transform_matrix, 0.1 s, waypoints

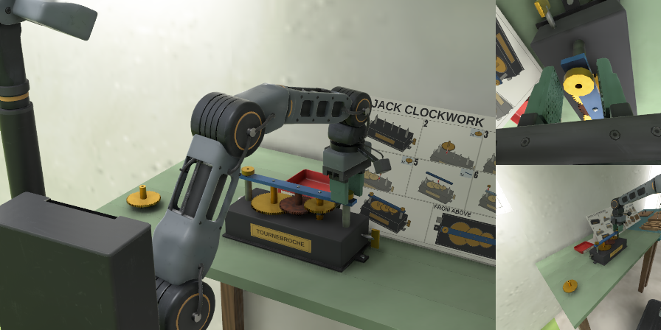R 535 -115 147, 1 0 -100, -97 24 -1, 38. Base. Camera -885 -710 893, 79 46 -41, 49 -87 -3
matrix: -0.236 -0.972 0.008 0.535 -0.972 0.236 -0.003 -0.115 0.001 -0.009 -1.000 0.147; gripper: 0.038
base: 0.000 0.000 0.000

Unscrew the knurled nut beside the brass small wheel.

matrix: -0.794 -0.608 0.003 0.535 -0.608 0.794 0.001 -0.115 -0.003 -0.001 -1.000 0.148; gripper: 0.000
